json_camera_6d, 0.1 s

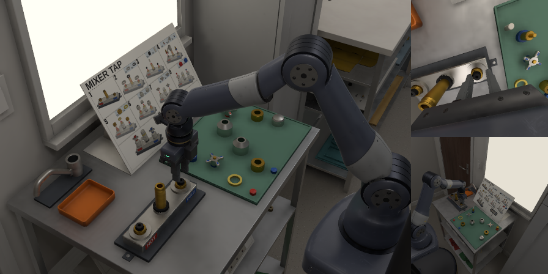R -68 96 1389, -1 75 66, 52 -56 65, 31. Base. Camera 1917, 1 -76 -65
{"arm": {"position": [-0.068, 0.096, 1.389], "rotation": [-0.853, -0.349, 0.388, 0.522, -0.556, 0.647], "gripper": 0.031}, "base": [0.000, 0.000, 0.000]}

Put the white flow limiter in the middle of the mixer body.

{"arm": {"position": [-0.073, 0.059, 1.416], "rotation": [-0.852, -0.348, 0.390, 0.523, -0.556, 0.646], "gripper": 0.027}, "base": [0.000, 0.000, 0.000]}
